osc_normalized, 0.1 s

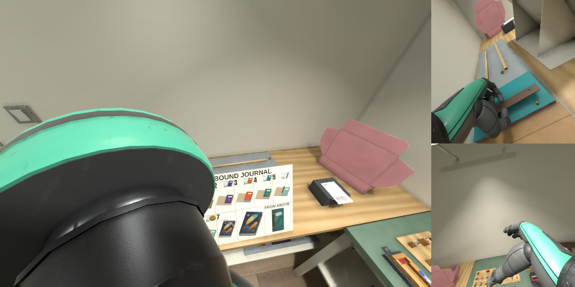R 372 -425 723, 68 43 -60, 67 -71 24, 96, tips 15 -12 123, 21 106 124, 4 106 125, -13 107 122, -28 104 102. L 156 625 43, 4 -15 -99, -95 32 -8, 5, tips 18 -32 107, 18 -59 108, 7 -44 65, -10 -41 57, -22 -41 52. Base. Head 58 38. Camera 41 75 694, 42 67 -62, 85 -53 0

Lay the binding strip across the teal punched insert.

[0.000, 0.000, 0.000, 0.000, 0.000, 0.000, -1.00, 0.000, 0.000, 0.000, 0.000, 0.000, 0.000, 0.000, 0.000, 0.000, 0.000, 0.000, 0.000, 0.000, 0.000, 0.000, 0.000, 0.000, 0.000, 0.000, 0.000, 0.000, 1.00, 0.000, 0.000, 0.000, 0.000, 0.000, 0.000, 0.000, 0.000, 0.000, 0.000, 0.000, 0.000, 0.000, 0.000, 0.000, -0.005, 0.001, 0.001, 0.000, 0.000]
